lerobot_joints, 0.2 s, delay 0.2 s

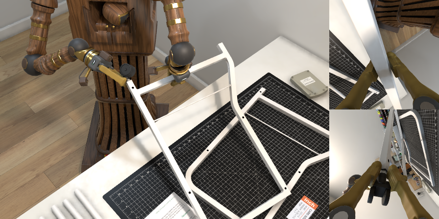R joints 33 16 132 126 22 50 149, 442 87 1007, 58 80 -14, -60 30 -74, 12. L joints 144 -7 -13 101 17 -69 104, 392 251 976, -40 -11 -91, -76 -52 39, 10. Torso joints 350. Camera 1299 252 1878, -65 -2 -76, -5 100 1
{"right_j1.pos": 33.5, "right_j2.pos": 15.7, "right_j3.pos": 132.4, "right_j4.pos": 126.4, "right_j5.pos": 22.4, "right_j6.pos": 50.2, "right_j7.pos": 149.3, "right_grip.pos": 12, "left_j1.pos": 144.3, "left_j2.pos": -7.3, "left_j3.pos": -12.8, "left_j4.pos": 101.2, "left_j5.pos": 17.0, "left_j6.pos": -69.4, "left_j7.pos": 104.2, "left_grip.pos": 10, "t1.pos": 349.7}

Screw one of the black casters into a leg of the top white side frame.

{"right_j1.pos": 12.6, "right_j2.pos": -1.6, "right_j3.pos": 139.7, "right_j4.pos": 127.3, "right_j5.pos": 3.8, "right_j6.pos": 47.0, "right_j7.pos": 164.7, "right_grip.pos": 22, "left_j1.pos": 144.3, "left_j2.pos": -7.3, "left_j3.pos": -12.8, "left_j4.pos": 101.1, "left_j5.pos": 17.2, "left_j6.pos": -69.5, "left_j7.pos": 104.4, "left_grip.pos": 0, "t1.pos": 349.8}
